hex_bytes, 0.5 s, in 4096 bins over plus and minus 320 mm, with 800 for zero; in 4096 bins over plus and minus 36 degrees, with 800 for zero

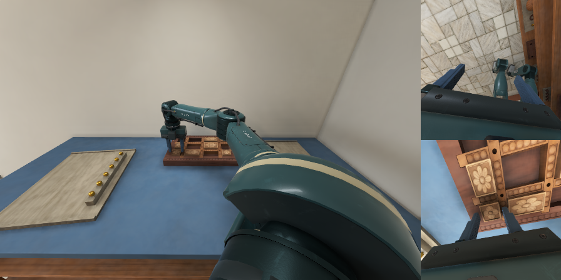R -170 403 609, 0 100 -1, 100 0 -1, 50. L -379 318 -179, -1 100 0, 54 1 84, 110. Base. Head -57 30. Camera 466, 0 50 87, 100 0 0

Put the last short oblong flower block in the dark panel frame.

786A4178C7FC801819649800800800800800800000800800800800800
